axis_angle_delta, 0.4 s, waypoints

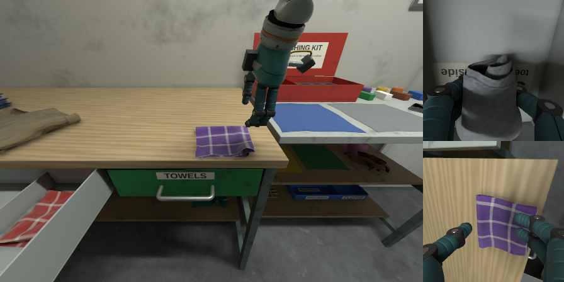R 545 -93 920, 37 9 -93, -92 -11 -38, 59, tips 0 -39 146, 12 37 147, -12 38 146. L 196 395 712, 0 14 -99, -1 99 14, 21, tips 0 20 146, 12 -18 147, -12 -18 147. Base. Head 0 33. Camera 197 0 1056, 84 0 -54, 0 -100 0

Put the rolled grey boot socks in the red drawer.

right position: 0.0 0.0 0.0; gripper: 5.9; thumb: 0.0 0.0 0.0; index: 0.0 0.0 0.0; middle: 0.0 0.0 0.0
left position: 0.0 0.0 0.0; gripper: 4.0; thumb: 0.0 0.9 0.0; index: 0.0 -1.0 0.0; middle: 0.0 -1.0 0.0
